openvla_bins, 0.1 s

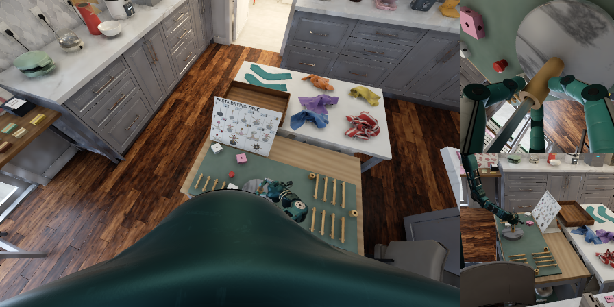R 163 195 878, -47 16 87, -7 97 -21, 35, tips 0 -27 153, 22 13 153, -22 13 153. Base. Head -2 60. Camera 984, 0 -50 -86

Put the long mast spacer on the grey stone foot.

134 126 116 128 128 128 79 128 124 127 132 130 128 123 131 128 128 128 128 128 128
